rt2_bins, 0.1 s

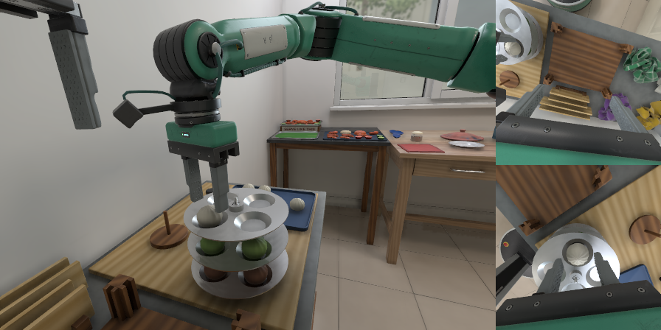R 608 0 1004, -1 0 -100, 90 -44 -1, 52. L 639 206 1151, 0 0 -100, 0 100 0, 110. Base. Camera 449 302 1164, 27 -91 -31, -96 -27 -5

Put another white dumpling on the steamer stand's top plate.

0 123 115 133 128 128 128 135 128 128 128 128 128 128 0 128 128 128
